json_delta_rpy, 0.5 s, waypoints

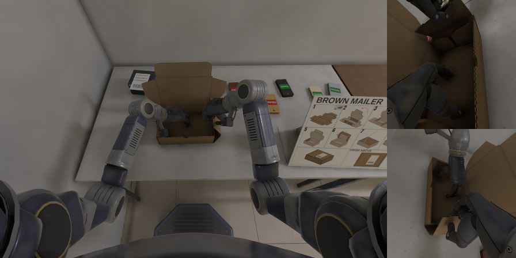R 466 -80 107, -4 -9 -99, 47 88 -10, 3, tips 13 30 109, 20 47 107, 6 48 65, -10 41 57, -22 42 52. L 499 70 16, 1 -1 -100, -52 85 -1, 80, tips 14 2 124, 24 -94 126, 6 -93 125, -10 -41 64, -21 -39 58. Base. Head 0 59. Camera 96 -2 683, 51 0 -86, 0 -100 0

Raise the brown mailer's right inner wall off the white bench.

{"right": {"position": {"x": 3.5, "y": -16.9, "z": -1.8}, "rotation": {"roll": 2.9, "pitch": -0.9, "yaw": -0.3}, "grip": 0.00, "thumb": {"thumb_x": 6.2, "thumb_y": 5.5, "thumb_z": -5.8}, "index": {"index_x": 2.5, "index_y": -9.4, "index_z": -8.1}, "middle": {"middle_x": 0.1, "middle_y": -2.7, "middle_z": -2.0}, "ring": {"ring_x": -0.5, "ring_y": 2.2, "ring_z": -1.1}, "little": {"little_x": 0.2, "little_y": 0.4, "little_z": -0.3}}, "left": {"position": {"x": -2.9, "y": 0.6, "z": -11.4}, "rotation": {"roll": -0.5, "pitch": 0.6, "yaw": -0.2}, "grip": 0.82, "thumb": {"thumb_x": 1.4, "thumb_y": -1.9, "thumb_z": 1.3}, "index": {"index_x": 0.0, "index_y": -0.1, "index_z": 0.0}, "middle": {"middle_x": 0.6, "middle_y": -1.6, "middle_z": 0.8}, "ring": {"ring_x": -0.1, "ring_y": -0.1, "ring_z": -0.8}, "little": {"little_x": 0.8, "little_y": 0.1, "little_z": -0.6}}, "base": {"forward": 0.1, "left": 0.0, "turn_left": 0.0}, "head": {"pan": 0.1, "tilt": 0.0}}
